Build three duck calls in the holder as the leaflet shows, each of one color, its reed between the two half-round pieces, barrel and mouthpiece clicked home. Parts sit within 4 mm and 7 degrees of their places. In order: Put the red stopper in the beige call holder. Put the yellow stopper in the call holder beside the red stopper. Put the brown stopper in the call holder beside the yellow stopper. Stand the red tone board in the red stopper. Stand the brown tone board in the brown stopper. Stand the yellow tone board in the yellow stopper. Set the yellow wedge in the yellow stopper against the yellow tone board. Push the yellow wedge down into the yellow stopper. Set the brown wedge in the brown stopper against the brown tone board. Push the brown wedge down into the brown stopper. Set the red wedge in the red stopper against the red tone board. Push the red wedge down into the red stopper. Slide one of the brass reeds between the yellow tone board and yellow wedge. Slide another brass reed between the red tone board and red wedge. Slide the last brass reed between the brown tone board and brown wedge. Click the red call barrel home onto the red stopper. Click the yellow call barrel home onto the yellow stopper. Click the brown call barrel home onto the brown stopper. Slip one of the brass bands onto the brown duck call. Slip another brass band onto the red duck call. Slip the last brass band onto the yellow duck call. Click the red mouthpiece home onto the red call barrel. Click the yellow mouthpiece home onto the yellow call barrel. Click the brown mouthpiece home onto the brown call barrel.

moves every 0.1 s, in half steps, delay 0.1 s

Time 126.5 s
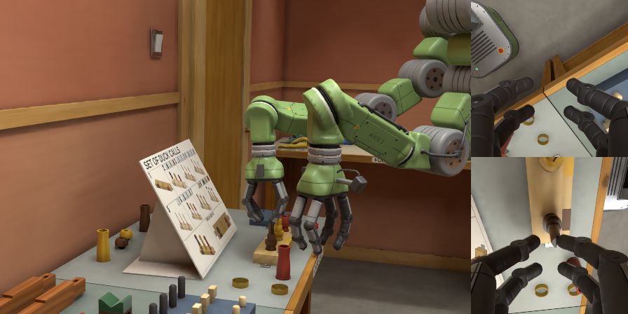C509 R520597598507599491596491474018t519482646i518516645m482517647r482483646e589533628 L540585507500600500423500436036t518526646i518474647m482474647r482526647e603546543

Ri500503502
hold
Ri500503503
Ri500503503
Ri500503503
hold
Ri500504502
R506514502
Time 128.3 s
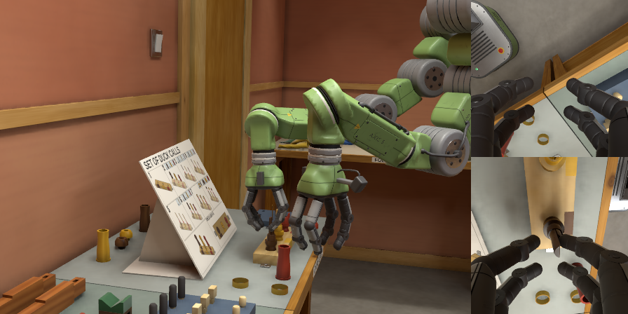C509 R520602598506599491596492473020t519482646i518519647m482517647r482483646e589534628 L540585507500600500423500436036t518526646i518474647m482474647r482526647e603546543

hold
Ri500499500
R504498501
R504496501i500498499
R504486501i500498499
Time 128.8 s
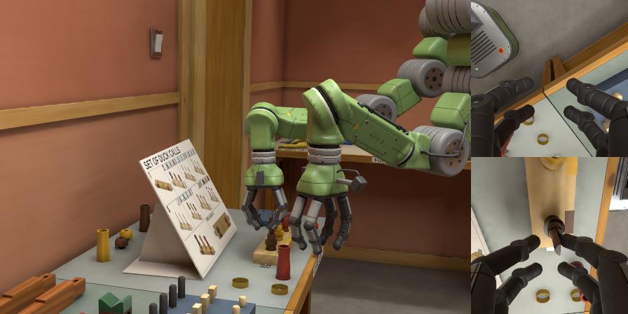C509 R520601598506599491596492473021t519482646i518519648m482517647r482483646e589534628 L540585507500600500423500436036t518526646i518474647m482474647r482526647e603546543

R506474499
R506464499i500499499
R504460501
R504472501
hold
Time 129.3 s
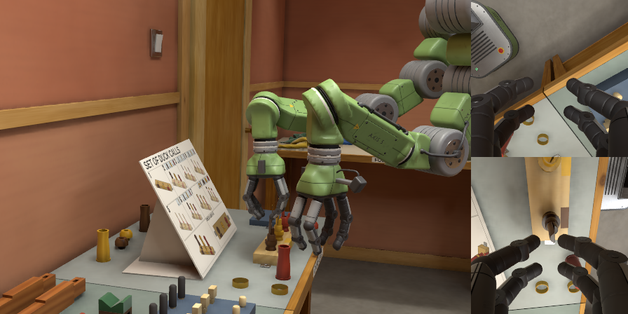C509 R520594597506599491596492473019t519482646i518517647m482517647r482483646e590533628 L539585507500600500423500436036t518526646i518474647m482474647r482526647e603546543

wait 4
R503500502
hold
hold
hold
R508486516500506500500
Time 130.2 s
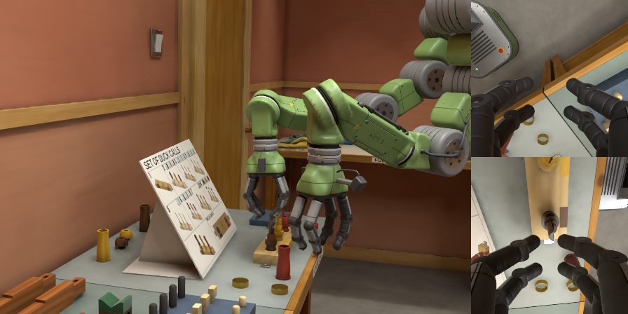C509 R521594597506599491596492473019t519482646i518517647m482517647r482483646e590533628 L539585507500600500423500436036t518526646i518474647m482474647r482526647e603546543

R515476533501516498500
R528480560503530500500
R537492584504540501500
R540500601507550500500
R538504607507558500500
